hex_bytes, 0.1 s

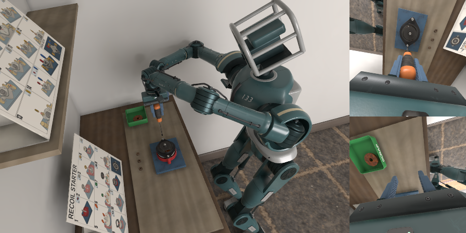R -157 867 1120, -1 100 0, 97 1 25, 55. L -155 775 893, 2 100 -4, -98 1 -21, 29. Base. Camera 1030, -6 67 74, 100 10 0

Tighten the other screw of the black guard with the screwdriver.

800800800800800800801803809837800800800FEB800800800
